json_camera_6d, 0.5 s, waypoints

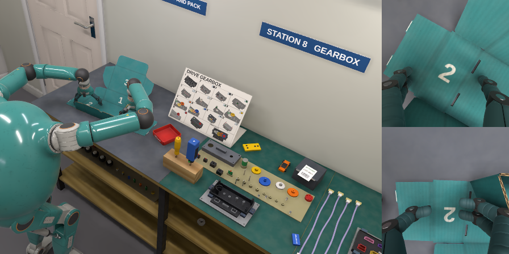R -324 -28 1923, -14 81 57, -93 -31 22, 45, tips 0 -32 129, 12 31 131, -12 30 130. L -601 -142 2034, -11 57 81, 99 6 9, 126, tips 0 72 145, 12 -71 147, -12 -72 146. Base. Camera 1273, 9 -76 -64
{"right": {"position": [-0.324, -0.028, 1.923], "rotation": [-0.353, 0.500, -0.791, -0.926, -0.309, 0.218], "gripper": 0.045, "thumb": [0.000, -0.032, 0.129], "index": [0.012, 0.031, 0.131], "middle": [-0.012, 0.030, 0.130]}, "left": {"position": [-0.601, -0.142, 2.034], "rotation": [-0.004, -0.818, 0.576, 0.994, 0.058, 0.090], "gripper": 0.126, "thumb": [0.000, 0.072, 0.145], "index": [0.012, -0.071, 0.147], "middle": [-0.012, -0.072, 0.146]}, "base": [0.000, 0.000, 0.000]}

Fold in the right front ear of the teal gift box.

{"right": {"position": [-0.396, -0.029, 1.934], "rotation": [-0.422, 0.411, -0.808, -0.892, -0.347, 0.290], "gripper": 0.045, "thumb": [0.000, -0.031, 0.130], "index": [0.012, 0.031, 0.131], "middle": [-0.012, 0.030, 0.131]}, "left": {"position": [-0.606, -0.130, 2.043], "rotation": [0.004, -0.811, 0.585, 0.993, 0.071, 0.092], "gripper": 0.112, "thumb": [0.000, 0.057, 0.150], "index": [0.012, -0.070, 0.147], "middle": [-0.012, -0.050, 0.151]}, "base": [0.000, 0.000, 0.000]}
